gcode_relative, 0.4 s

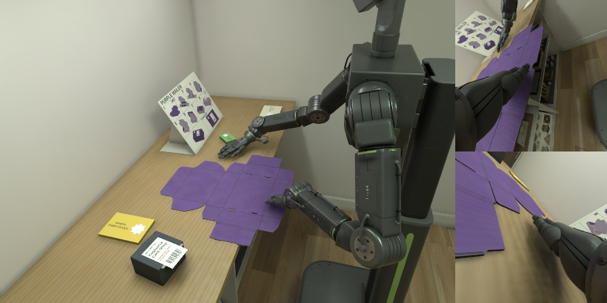R 583 -254 768, 22 22 -95, 68 67 31, 23, tips 47 87 62, 22 120 81, 4 126 90, -15 122 82, -34 103 71. L 284 89 794, 0 0 -100, -63 77 0, 25, tips 46 -87 63, 22 -120 81, 4 -128 85, -15 -120 84, -34 -103 72. Base. Camera 145 979 1629, 31 -79 -53, -94 -32 -7

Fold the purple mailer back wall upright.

T1 G91 G1 X0.0 Y0.0 Z0.0 A0.0 B0.0 C0.0 S23.4
T1 M100 (middle) 0.1 1.9 -2.9
T2 G91 G1 X-0.5 Y0.0 Z-5.2 A0.0 B0.0 C0.0 S25.2
T2 M100 (middle) -0.1 -1.0 -0.1
